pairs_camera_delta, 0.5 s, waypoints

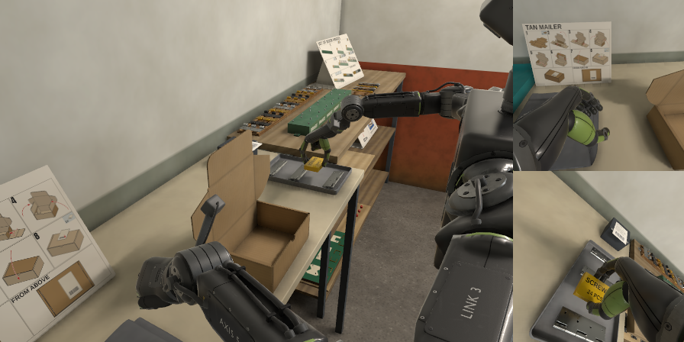R 198 -32 1321, 2 90 44, -88 -20 44, 45, tips 15 16 124, 24 77 125, 7 77 125, -10 42 56, -22 42 50. L -135 199 685, 16 49 86, 97 9 -23, 36, tips 15 -21 124, 21 -72 126, 4 -73 125, -12 -73 121, -27 -75 110. Base. Camera 638, -2 -90 -44

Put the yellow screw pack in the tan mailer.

R: position x=-35 y=+29 z=-112 rotation rx=-0.9 ry=-30.3 rz=-14.9 grip=-14 thumb thumb_x=+1 thumb_y=+15 thumb_z=-2 index index_x=-1 index_y=-8 index_z=-1 middle middle_x=+0 middle_y=-7 middle_z=-2 ring ring_x=+0 ring_y=+0 ring_z=+0 little little_x=+1 little_y=+0 little_z=+0 | L: position x=+0 y=+0 z=+0 thumb thumb_x=+0 thumb_y=-1 thumb_z=+0 index index_x=+0 index_y=+0 index_z=+0 middle middle_x=+0 middle_y=-1 middle_z=+0 ring ring_x=+0 ring_y=+0 ring_z=+0 little little_x=+0 little_y=+0 little_z=+0 | base forward=+0 left=+0 turn_left=+0.0
